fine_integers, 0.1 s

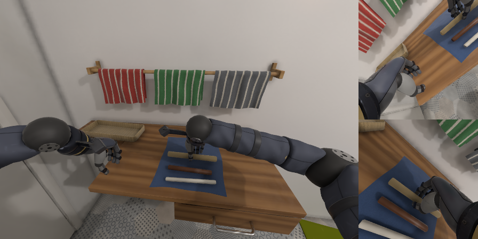R 558 -2 841, 0 0 -100, 100 1 0, 17, tips 15 30 125, 20 62 125, 3 62 125, -13 61 122, -27 58 109. L 450 271 872, 0 0 -100, -98 17 0, 32, tips 15 -23 124, 21 -70 125, 4 -71 125, -13 -71 122, -28 -73 110. Base. Head 5 28. Camera 141 8 1227, 88 8 -47, 9 -100 0
55813,-197,84069,22118,22303,75,1675,1529,3045,12457,2045,6226,12543,342,6215,12501,-1291,6054,12178,-2742,5847,10901,44956,27063,87248,20178,-24062,24,3227,1492,-2310,12445,2126,-7011,12519,437,-7061,12541,-1287,-7102,12176,-2801,-7257,10961,0,0,0,880,4894

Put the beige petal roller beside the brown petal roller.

55283,-83,82433,22134,22344,3,201,1530,4822,11895,2011,5163,12225,368,5913,12380,-1246,5737,12122,-2759,5925,10902,44977,27060,87235,20180,-24060,15,3193,1507,-2303,12447,2130,-7006,12517,440,-7067,12537,-1285,-7027,12171,-2846,-7249,10961,1,-1,0,876,4897
